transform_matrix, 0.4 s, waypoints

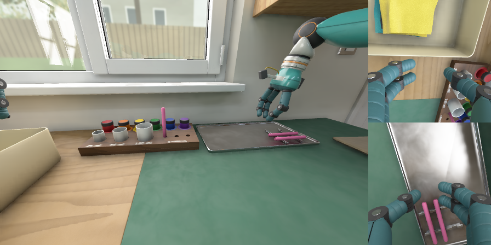R 530 -378 100, 8 22 -97, 96 -29 2, 26, tips 0 -22 145, 12 21 147, -12 21 147. L 446 264 163, 18 -1 -98, 98 0 18, 42, tips 0 30 145, 12 -29 147, -12 -29 147. Base. Head -12 22. Camera 199 -19 233, 91 -19 -37, -21 -98 0
right matrix: 0.281 0.956 0.084 0.530 0.930 -0.293 0.222 -0.378 0.237 0.015 -0.971 0.100; gripper: 0.026; thumb: 0.000 -0.022 0.145; index: 0.012 0.021 0.147; middle: -0.012 0.021 0.147
left matrix: 0.003 0.984 0.176 0.446 1.000 -0.002 -0.008 0.264 -0.007 0.176 -0.984 0.163; gripper: 0.042; thumb: 0.000 0.030 0.145; index: 0.012 -0.029 0.147; middle: -0.012 -0.029 0.147
base: 0.000 0.000 0.000
head: -0.209 0.383

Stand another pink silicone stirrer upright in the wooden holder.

right matrix: 0.192 0.981 0.031 0.529 0.981 -0.193 0.038 -0.416 0.044 0.023 -0.999 0.085; gripper: 0.025; middle: -0.012 0.020 0.147
left matrix: 0.003 0.984 0.176 0.446 1.000 -0.002 -0.008 0.264 -0.008 0.176 -0.984 0.163; index: 0.012 -0.030 0.147
head: -0.209 0.385
